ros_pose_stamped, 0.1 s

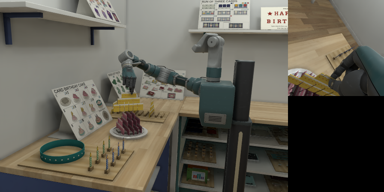R 490 20 242, 0 11 -99, -50 86 10, 0, tips 15 42 124, 16 55 126, 7 43 69, -10 41 61, -21 40 55. Base. Camera 84 1333 504, 24 -95 -20, -97 -25 2
pose: {position: {x: 0.4899, y: 0.0198, z: 0.2423}, orientation: {x: -0.261, y: 0.964, z: 0.053, w: 0.012}}
gripper: {position: 0.0000}
thumb: {thumb_x: 0.0154, thumb_y: 0.0417, thumb_z: 0.1242}
index: {index_x: 0.0164, index_y: 0.0550, index_z: 0.1257}
middle: {middle_x: 0.0067, middle_y: 0.0435, middle_z: 0.0686}
ring: {ring_x: -0.0096, ring_y: 0.0406, ring_z: 0.0611}
little: {little_x: -0.0212, little_y: 0.0398, little_z: 0.0552}
base: {forward: 0.0000, left: 0.0000, turn_left: 0.000}

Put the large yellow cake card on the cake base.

pose: {position: {x: 0.4904, y: 0.0198, z: 0.2369}, orientation: {x: -0.269, y: 0.961, z: 0.061, w: 0.005}}
thumb: {thumb_x: 0.0152, thumb_y: 0.0470, thumb_z: 0.1229}
index: {index_x: 0.0164, index_y: 0.0502, index_z: 0.1238}
middle: {middle_x: 0.0066, middle_y: 0.0434, middle_z: 0.0690}
ring: {ring_x: -0.0098, ring_y: 0.0411, ring_z: 0.0619}
little: {little_x: -0.0205, little_y: 0.0400, little_z: 0.0559}
base: {forward: -0.0001, left: 0.0000, turn_left: 0.000}
